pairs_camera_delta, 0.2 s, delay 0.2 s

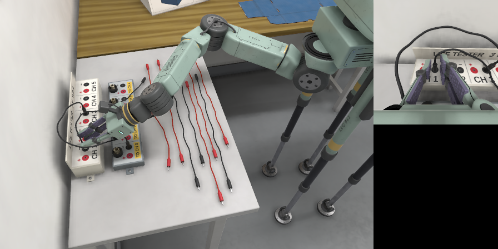R -289 43 823, -85 45 27, -22 -77 60, 20. Base. Camera 772, 0 -61 -79

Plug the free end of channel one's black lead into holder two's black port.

position x=+27 y=-73 z=+14 rotation rx=+3.6 ry=+6.1 rz=-13.3 grip=-1 | base forward=+0 left=+0 turn_left=+0.0
